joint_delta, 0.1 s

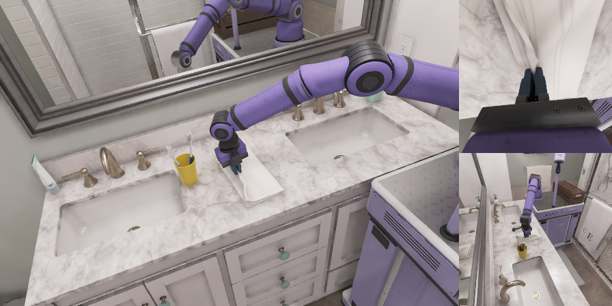R joints -70 64 -11 56 8 65 56, 576 652 964, 1 -10 -100, 8 -99 10, 5. Camera -181 852 1669, 76 -19 -63, -33 -94 -12

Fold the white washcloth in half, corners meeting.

R500509501487500504502500
